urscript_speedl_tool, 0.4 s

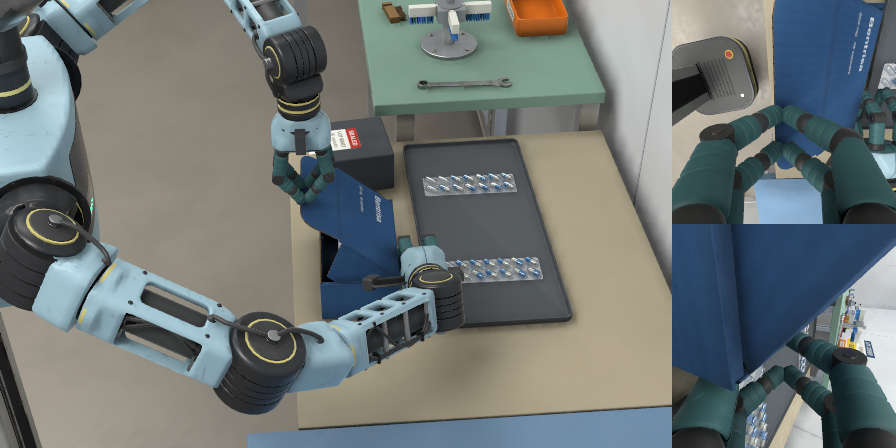R 84 1100 1270, -9 42 90, -4 -91 42, 0, tips 18 -4 131, 19 7 131, -19 5 131, -19 -6 130. L -76 965 1275, 1 100 0, 100 -1 2, 0, tips 19 5 130, 19 -8 131, -19 -8 131, -19 5 131. Base. Camera 1961, -2 63 78, 100 3 0

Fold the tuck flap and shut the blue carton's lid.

speedl(in_tool([0.000, 0.000, 0.000, 0.00, 0.00, 0.00]), a=5) # right
rq_move(255) # right
set_thumb([0.000, 0.000, 0.000]) # right
set_index([0.000, 0.000, 0.000]) # right
set_middle([0.000, 0.000, 0.000]) # right
set_ring([0.000, 0.000, 0.000]) # right
speedl(in_tool([0.000, -0.019, 0.007, -0.30, 0.01, 0.00]), a=5) # left
rq_move(254) # left
set_thumb([0.000, 0.000, 0.000]) # left
set_index([0.000, 0.000, 0.000]) # left
set_middle([0.000, 0.000, 0.000]) # left
set_ring([0.000, 0.000, 0.000]) # left
set_base([0.000, 0.000, 0.000])
